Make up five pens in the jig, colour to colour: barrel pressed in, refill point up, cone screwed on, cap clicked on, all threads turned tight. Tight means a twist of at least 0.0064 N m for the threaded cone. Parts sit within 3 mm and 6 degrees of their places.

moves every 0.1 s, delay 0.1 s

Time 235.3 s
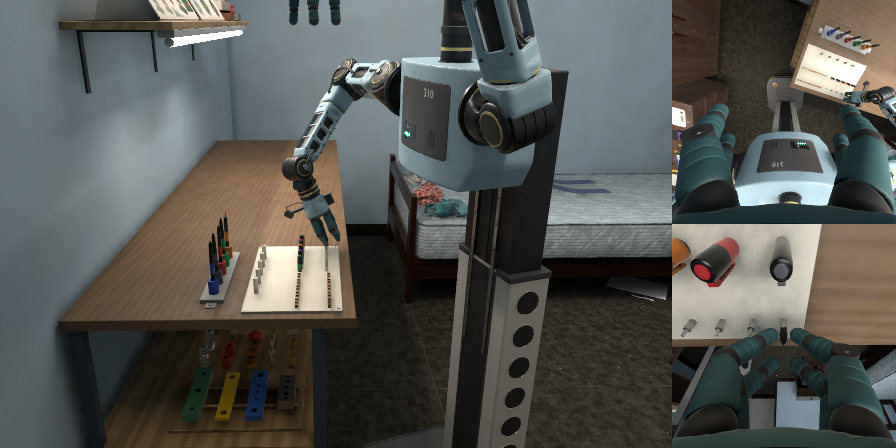C520 R498640610541591501498500600007t518489631i519512631m481512631r481488631e514535647 L492494500500600500468500595112t519566631i519434631m481434631r481566631e552468462

Rt500501500i500495500m500495500r500505500
Ri500500499m500495500r500505500
R501499500t500502499i500498499m500497500r500503500
Rt500507498i500494498m500496498r500504498
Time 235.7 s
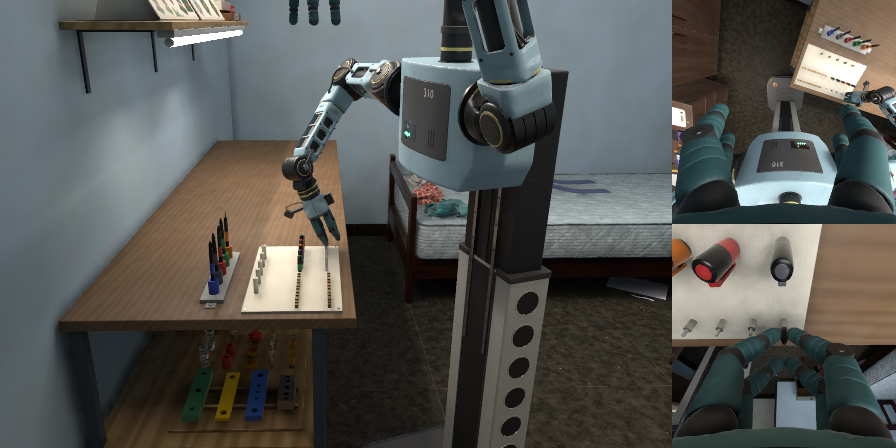C520 R498640610541591501498500600006t518489632i519511631m481507631r481493631e514535647 L492494500500600500468500595112t519566631i519434631m481434631r481566631e552468462

Rt500508497i500492497m500495497r500505497
Ri500492497
R501493500
R502481500i500492497r500505498
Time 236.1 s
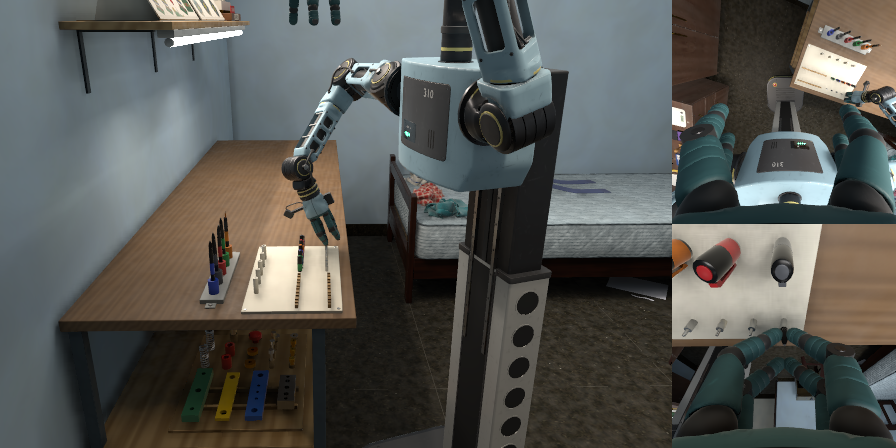C520 R498640609541591501498500600003t518491631i519510631m481506630r481494630e514535647 L492494500500600500468500595112t519566631i519434631m481434631r481566631e552468462

R498465500500490500500
R492451500500473500500t500505499i500494498m500497499r500503499
R476445497500455500500
R455447493501443500500t500505498i500493497m500496498r500504498
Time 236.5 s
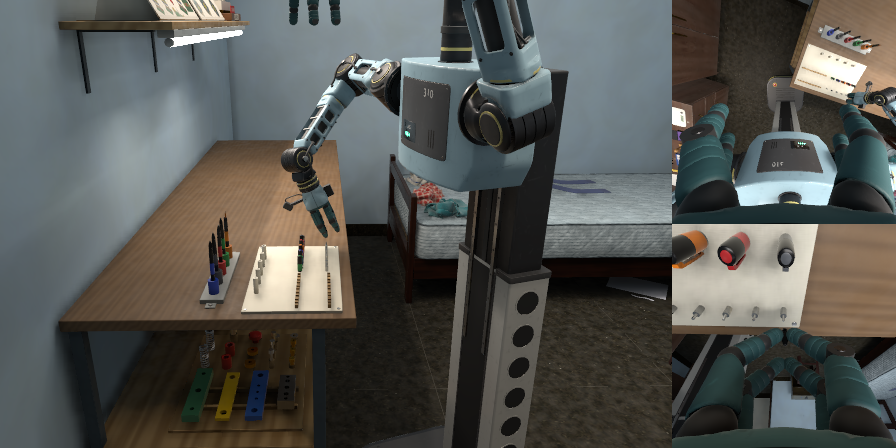C520 R497630610540592506485500599003t518492632i519511631m481507630r481494631e517530648 L492494500500600500468500595112t519566631i519434631m481434631r481566631e552468462

R436452489501437500500i500491497m500495498r500505498
R423457486501435500500
R417459484501434500500e458525480
R416460482501434500500
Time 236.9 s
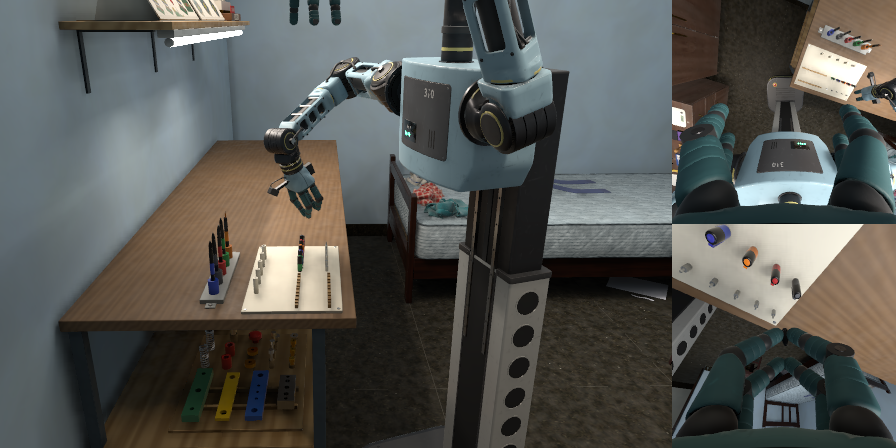C520 R478616607528592528429500570002t518492631i519510632m481507630r481494630e508537644 L492494500500600500468500595112t519566631i519434631m481434631r481566631e552468462

R415461481501434500500
R414463479501433500500
R412471478501434501500
R412482477501435501500
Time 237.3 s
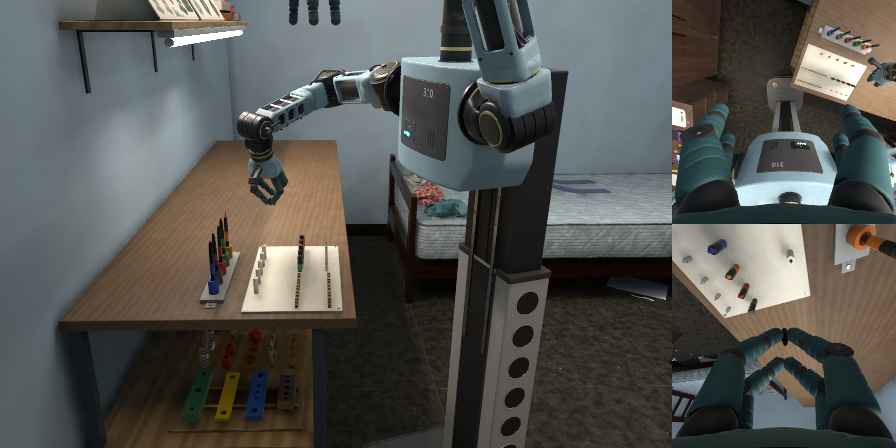C520 R452605602504592540400501509002t518492631i519510632m481507630r481494630e497541637 L492494500500600500468500595112t519566631i519434631m481434631r481566631e553468462

R423497480501444501500
R444512485501459501500
R467519490501475502500
R485516494500487502500
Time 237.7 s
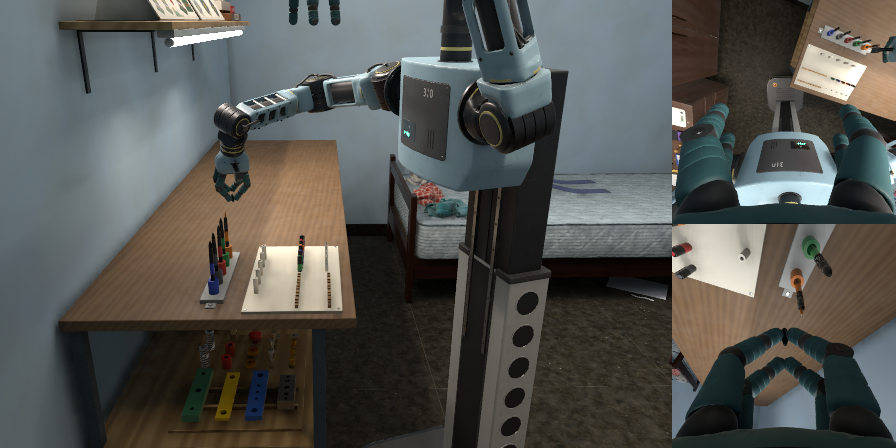C520 R429604596483592536410501456002t518492631i519510632m481507630r481494630e491544631 L492494500500600500468500595112t519566631i519434631m481434631r481566631e553468462

hold
Ri500493496m500496498r500504498
Rt500504499i500493497m500497499r500503499
hold
